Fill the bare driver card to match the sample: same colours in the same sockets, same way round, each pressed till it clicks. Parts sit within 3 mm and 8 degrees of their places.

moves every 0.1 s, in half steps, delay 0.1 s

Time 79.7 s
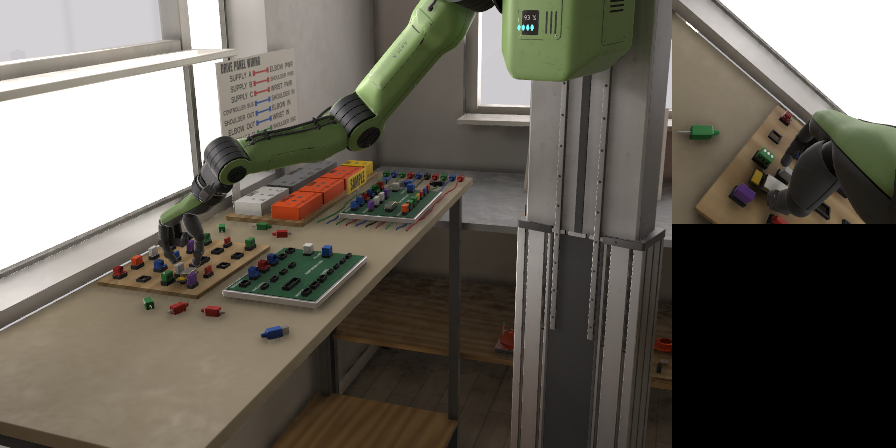C517 R421621593501600505405499532019t515523624i515571625m506543574r490540566e506564625

R500520502498500500500
R502526502498500498500
R502526502498500498500
R500520500
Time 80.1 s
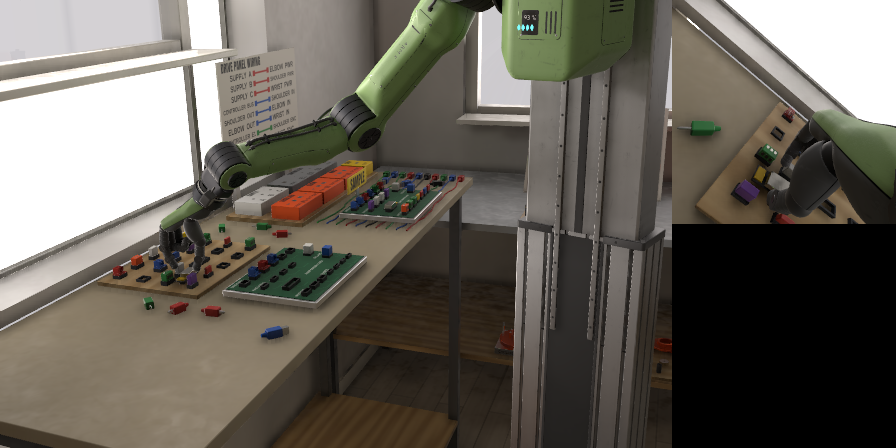C517 R421624594502600504405500532019t515523624i515571625m506543574r490540566e506564624

R500512500
R500506500
hold
hold
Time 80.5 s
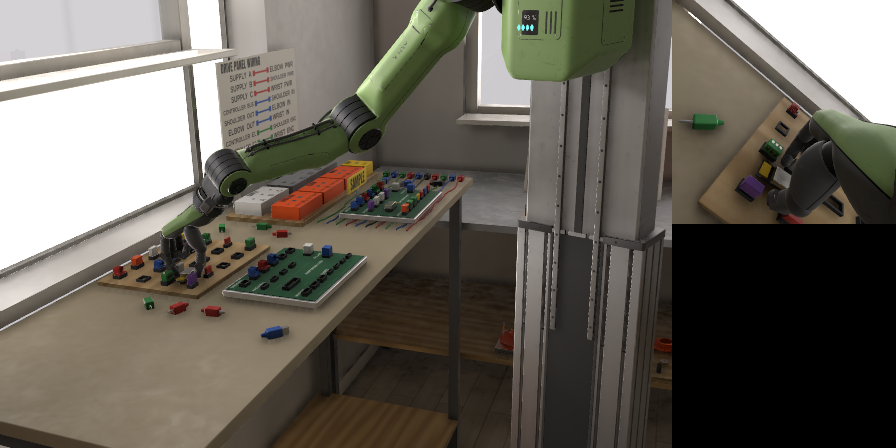C517 R421627594502600503405501532019t515523624i515571625m506543574r490540566e506565623

hold
R500498498500500500500t500508500i500493500
Rt500512500i501490500
R500498498i501490500
Rt500504499i500497499m500500499r500500499
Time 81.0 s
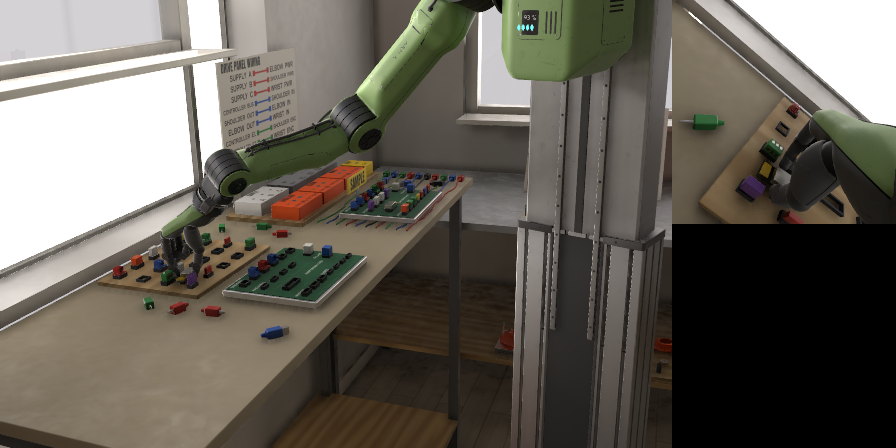C517 R421627594502600503405501532007t515531624i516563625m506543574r490540566e506565623

Rt501508497i501492497m500500497r500500497
Rt501514495i502486495
Rt501515495i502486495m500500497r500500497
R500498500m500500497r500500497
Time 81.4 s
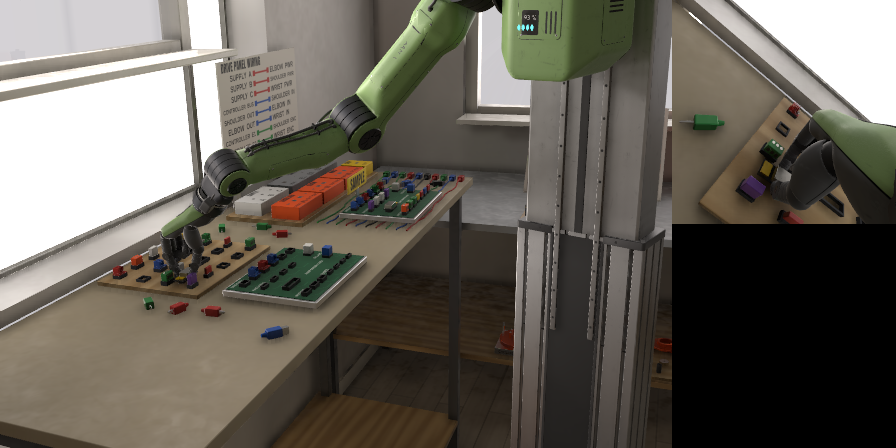C517 R421627594502600503405501532004t515533624i516561624m506544572r490540564e506565623

R502494500i502486496m500500497r500500497
R502486500500500502500m500500497r500500497
R502480500501496506500m500500497r500501497
R502472500500492510500
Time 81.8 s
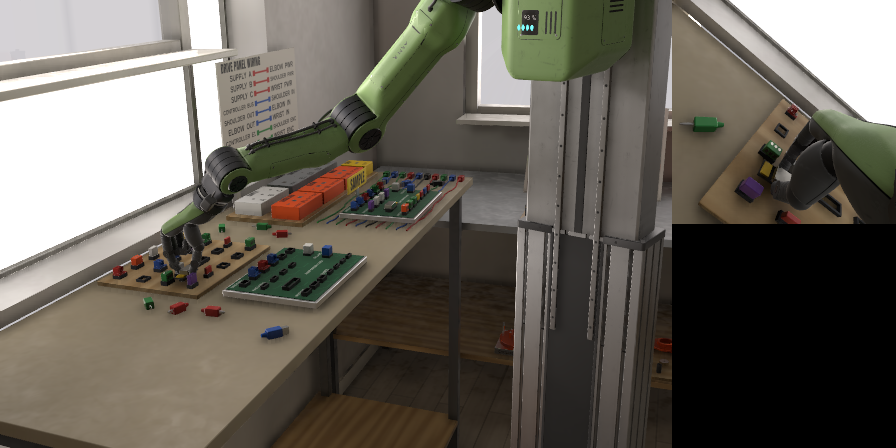C517 R421625594501600503405500532004t515533624i515561625m506544568r490540560e506565624

R508464498501484514500m500500497r500501498
R514456497500476518500
R523456495501466522500m500500497r500501498
R531460493503458524500
